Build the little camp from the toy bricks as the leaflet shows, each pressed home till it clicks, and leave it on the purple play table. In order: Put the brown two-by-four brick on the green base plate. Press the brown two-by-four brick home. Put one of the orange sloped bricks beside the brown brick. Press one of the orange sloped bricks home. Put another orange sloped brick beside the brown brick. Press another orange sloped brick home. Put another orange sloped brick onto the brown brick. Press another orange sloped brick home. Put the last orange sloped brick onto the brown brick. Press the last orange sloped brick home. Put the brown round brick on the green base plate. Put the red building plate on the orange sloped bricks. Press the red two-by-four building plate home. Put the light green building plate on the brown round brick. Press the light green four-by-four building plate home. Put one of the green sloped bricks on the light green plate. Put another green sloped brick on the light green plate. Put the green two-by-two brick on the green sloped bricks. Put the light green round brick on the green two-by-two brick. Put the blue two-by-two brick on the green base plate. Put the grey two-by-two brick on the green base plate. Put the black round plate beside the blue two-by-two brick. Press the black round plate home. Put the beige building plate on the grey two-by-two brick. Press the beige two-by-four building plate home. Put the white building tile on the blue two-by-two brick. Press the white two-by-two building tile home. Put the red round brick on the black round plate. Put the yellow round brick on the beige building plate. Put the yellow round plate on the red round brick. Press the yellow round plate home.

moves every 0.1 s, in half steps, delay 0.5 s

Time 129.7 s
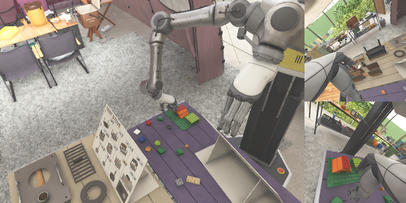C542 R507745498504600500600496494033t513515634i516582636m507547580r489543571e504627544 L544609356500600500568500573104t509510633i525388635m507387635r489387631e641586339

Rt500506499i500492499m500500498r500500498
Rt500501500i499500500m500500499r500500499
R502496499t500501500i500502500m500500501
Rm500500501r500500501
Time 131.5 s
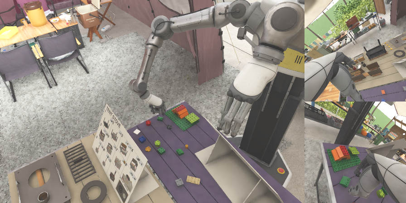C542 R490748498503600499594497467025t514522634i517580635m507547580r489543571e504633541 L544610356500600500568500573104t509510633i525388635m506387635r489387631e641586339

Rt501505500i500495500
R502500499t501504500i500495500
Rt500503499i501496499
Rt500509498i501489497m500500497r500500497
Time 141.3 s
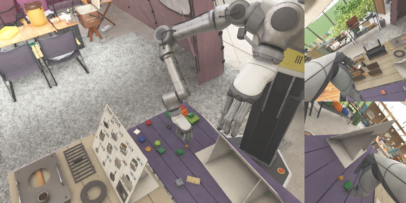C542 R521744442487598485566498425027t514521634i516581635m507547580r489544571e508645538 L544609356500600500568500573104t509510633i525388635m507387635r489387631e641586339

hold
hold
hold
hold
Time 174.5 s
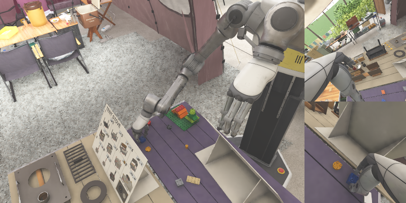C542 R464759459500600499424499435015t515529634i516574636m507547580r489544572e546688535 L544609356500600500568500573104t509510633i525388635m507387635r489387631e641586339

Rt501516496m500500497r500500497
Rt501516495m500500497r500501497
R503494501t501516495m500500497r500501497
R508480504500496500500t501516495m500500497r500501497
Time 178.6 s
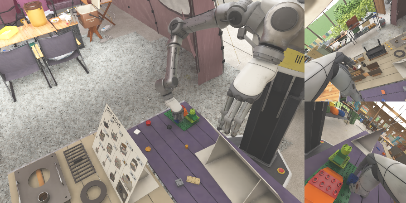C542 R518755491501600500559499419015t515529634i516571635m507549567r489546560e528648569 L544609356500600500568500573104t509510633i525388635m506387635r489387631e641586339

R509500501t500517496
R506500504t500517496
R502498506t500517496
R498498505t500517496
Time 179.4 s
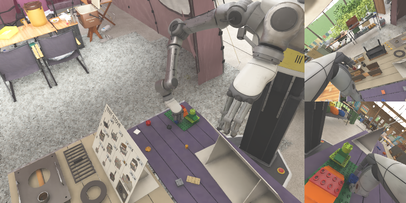C542 R518757491501600500559499419015t515529634i516571635m507549567r489546560e528649569 L544610356500600500568500573104t509510633i525388635m507387635r489387631e641586339

Rt499517496
Rt499517496
Rt499517496
Rt500521494i503482494
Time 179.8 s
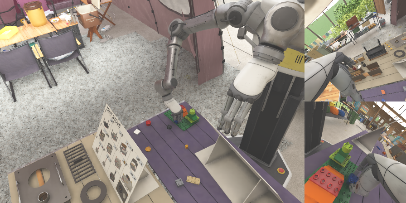C542 R517757491501600500559499419015t515529634i516571635m507549567r489546560e528649569 L545609356500600500568500573104t509510633i525388635m507387635r489387631e641586339

R504506499t501527491i504476491
R504514499t501528491i504475491
R504518501t501529490i504474490
R504520501t501528491
Rt503528491
Rt503529491
R503516501t503529491
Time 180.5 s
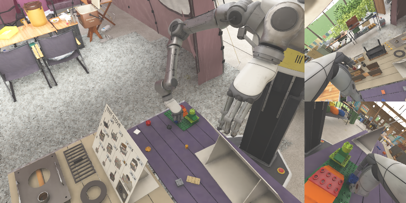C542 R517758491501600500559500419015t515529634i517570635m507549567r489546560e528649569 L545609356500600500568500573104t509510633i525388635m507387635r489387631e641586339

Rt503529491
Rt503527492i504477492
R503508501t502525493i503479493
R503502501t502518496i502485496
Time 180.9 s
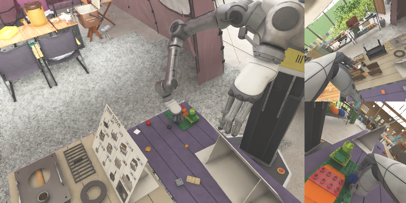C542 R518759491500600500559500419015t515528634i517569634m507549567r489546560e528651568 L545609356500600500568500573104t509510633i525388635m507387635r489387631e641586339

R503500501t500506499i500494499
R503500501t500500499i501500500
Rt500499500
R502496499i500500499
R504476499t500499500i500500499
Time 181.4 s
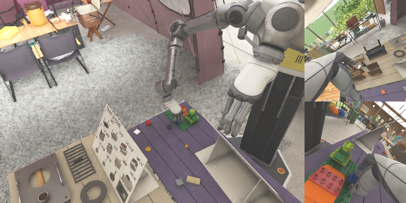C542 R518759491501600500559500419015t515528634i517570635m507549567r489546560e528651568 L545610356500600500568500573104t509510633i525388635m507387635r489387631e640586339

R502454493t500498500i500502500
R498448463500502500500
R493456424500504500500t500498500i500504501m500499505r500498505
R488468398500506500500t499496500i499507501m500498508r500499506
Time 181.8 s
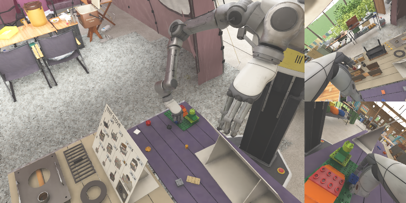C542 R518759491501600500559499419018t515526634i517572635m507549567r489546560e528650568 L544610356500600500568500573104t509510633i525388635m507387635r489387631e641586339

R487478390500508500500m500499509r500499506
R486484388497508499500m500500507r500499506
R489488389497508499500i500502500
R489488389498508501500m500500502
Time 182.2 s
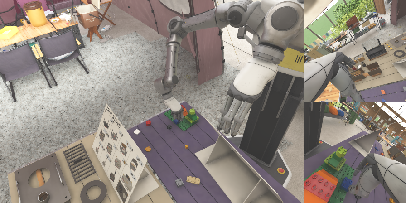C542 R517750486501600500558500419021t514524634i517573635m507549568r489546561e526646569 L545609356500600500568500573104t509510633i525388635m507387635r489387631e641586339

R488490388499508503500m500500501r500500501
R488492388499508503500m500500501
R490494387498510501500
R495498387498510501500
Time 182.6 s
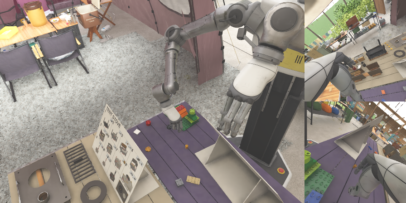C542 R513746463502600499554499416027t514521634i516580636m507547578r489544569e522653557 L544610355500600500568500573104t509510633i525388635m507387635r489387631e641586339

R497500389498510501500
R502500389498512501500
R504498389499514503500
R504500389499514503500
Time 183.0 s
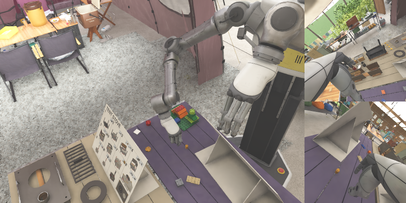C542 R510745439501600499549499413027t514520634i516581636m507547580r489544571e519662540 L544609356500600500568500573104t509510633i525388635m507387635r489387631e641586339

R504498395499512503500
R502498415498510501500
R502498438496508501500
R501498468
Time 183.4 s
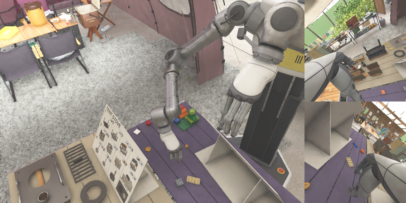C542 R509745418502600499543498410027t514520634i516581636m507547580r489544571e518668520 L544610356500600500568500573104t509510633i525388635m507387635r489387631e641586339

R501498491499502503500
hold
hold
hold
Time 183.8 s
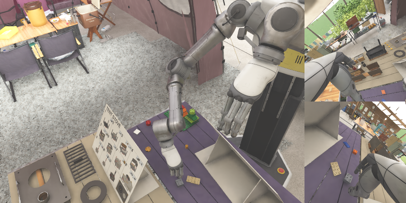C542 R509745395502600498534498406027t514520634i516581636m507547580r489544571e521672501 L545610355500600500568500573104t509510633i525388635m507387635r489387631e641586339

hold
R509514497t500502500i500497500
R516532492503500501500t501507499i501493499m500500499r500500499
R518542492t500501500i500498500m500500501r500500501
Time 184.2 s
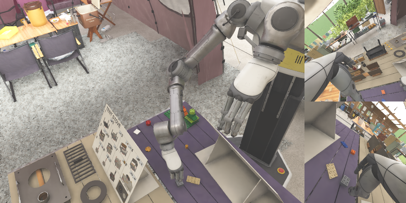C542 R509745392501600498533497405027t514520634i516581636m507547580r489544571e522672497 L545609356500600500568500573104t509510633i525388635m507387635r489387631e641586339

R514540493i500501500m500500501r500500501
R509536497501502502500
R506528500t500501500i500498500
R501520504t501505500i500494500
R501514502t501508500i499491500
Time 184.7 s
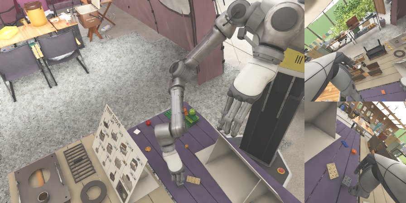C542 R510749391501600498533498405023t514523634i517578635m507547580r489544571e523673495 L545610356500600500568500573104t509510633i525388635m507387635r489387631e641586339

R503508501t501509500i499495500
Rt500500501i500495500
Rt500504499i501493498m500500499r500500499
Rt500511497i502487496m500500496r500500497
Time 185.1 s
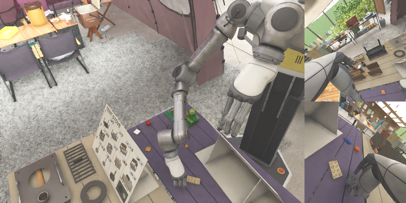C542 R512756390501600499532499405024t514522634i517579635m507547581r489544572e527676492 L545610355500600500568500573104t509510633i525388635m507387635r489387631e641586339

R501498502t501517495i503484495
Rt501517495m500500496r500500497
Rt501518495i502484495m500500497r500500497
Rt501518495m500500497r500500497
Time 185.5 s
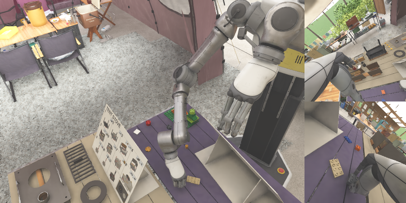C542 R512759390500600499532499405016t515528634i516573636m507547581r489544572e528676491 L545609355500600500568500573104t509510633i525388635m507387635r489387631e641586339

Rt501518495m500500497r500500497
Rt501517495m500500497r500501497
R501494504t501517495m500500497r500501497
R502480512500498500500t501518495m500500497r500501497
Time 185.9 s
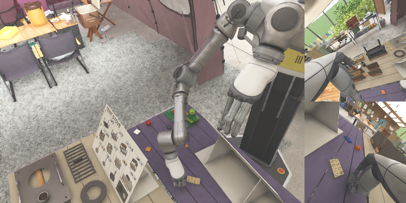C542 R512759390500600499532499405014t515528634i517570635m507547576r489544568e528676491 L545610355500600500568500573104t509510633i525388635m507387635r489387631e641586339

R500464525t501518496m500500497
R496462556500496500500t501518496m500501498r500501498
R491472590500494500500t501518495m500501498
R489482610500492500500t501518495r500501499
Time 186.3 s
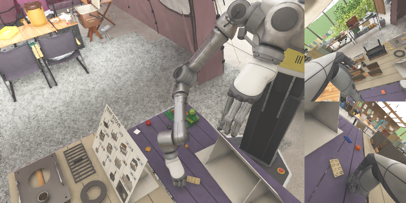C542 R512759390500600499532499405014t515528634i516570635m507547573r489544565e528676491 L545610355500600500568500573104t509510633i525388635m507387635r489387631e641586339

R491486613499492498500t501518495
R489490614501492497500t501517495e480470594
R489492614502492499500t501517495e482466589
R491492613502492499500t501518495
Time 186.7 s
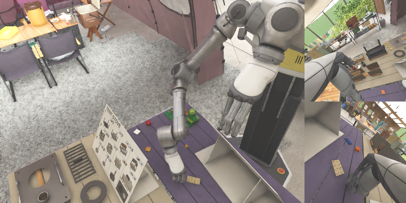C542 R511754396500600499533499406015t515528634i516570635m507548569r489545561e525675499 L545610355500600500568500573104t509510633i525388635m507387635r489387631e641586339

R491492615499492498500t501518495
R491492615499492498500t501518495
R493492615502492499500t501518495
R495494614502492499500t501518495
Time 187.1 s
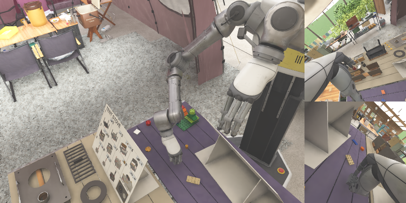C542 R509751419500600499538499408015t515528634i516570635m507548567r489546560e521671521 L545609356500600500568500573104t509510633i525388635m507387635r489387631e641586339

R495494614502494499500t501518495
R497496613501494497500t501518495
R497498613t501518495
R498500615500496500500t501518495
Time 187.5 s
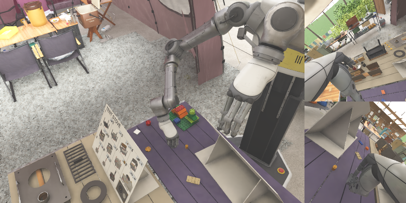C542 R507749443500600498544499410015t515528634i516570635m507548567r489546560e520663541 L544609356500600500568500573104t509510633i525388635m507387635r489387631e641586339

R497500613500496500500t501518495
R499502613502494499500t501518495
R498506611t501518495
R499512602500496500500t501518495
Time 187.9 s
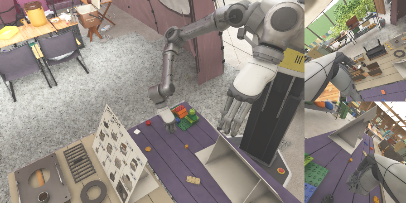C542 R506748464500600499547499412015t515528634i516570635m507548567r489546560e521653557 L544610356500600500568500573104t509510633i525388635m507387635r489387631e641586339

R499518587500496500500t501518495
R501524557t501518495
R501528527t501518495
R502518506t501518495
